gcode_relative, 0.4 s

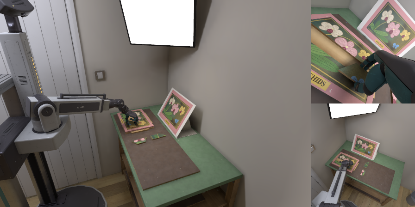R 564 300 58, -6 0 -100, 98 18 -6, 44, tips 14 14 122, 24 73 123, 6 73 123, -8 29 64, -17 31 56. Base. Camera 491 -1055 868, 18 89 -42, 98 -20 0

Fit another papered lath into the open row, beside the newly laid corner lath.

G91 G1 X2.7 Y-1.3 Z-7.1 A-1.6 B8.3 C-0.4 S29.6
M100 (thumb) 1.0 0.0 -1.0
